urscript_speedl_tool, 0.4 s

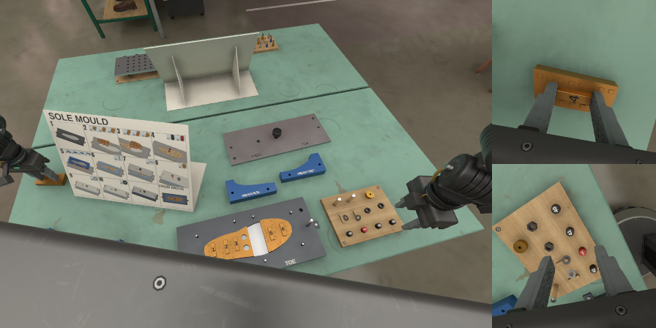R 418 570 189, 0 100 0, -6 0 -100, 48. L -696 688 367, 0 100 1, -100 0 0, 39. Base. Head 9 59. Camera 1517, 0 85 52, 100 0 0

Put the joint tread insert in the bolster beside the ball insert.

speedl(in_tool([0.000, 0.000, 0.000, 0.00, 0.00, 0.00]), a=5) # right
rq_move(143) # right
speedl(in_tool([0.000, 0.000, -0.020, 0.00, 0.00, 0.00]), a=5) # left
rq_move(187) # left
set_base([0.000, 0.000, 0.000])
set_head([0.00, 0.00])
